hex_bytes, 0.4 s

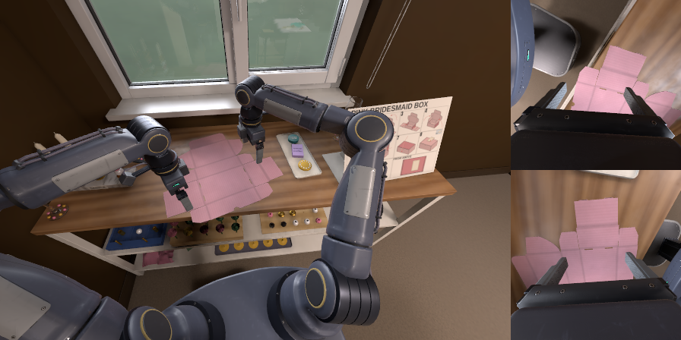R -12 487 505, 0 100 0, 43 0 -90, 110. L -227 487 315, 0 100 0, -58 0 82, 110. Base. Head -14 50. Camera 623, 0 77 64, 100 0 0

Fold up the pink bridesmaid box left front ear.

7208189557FD7FF81C22E8037FF7FA8008008005D1800800800800800
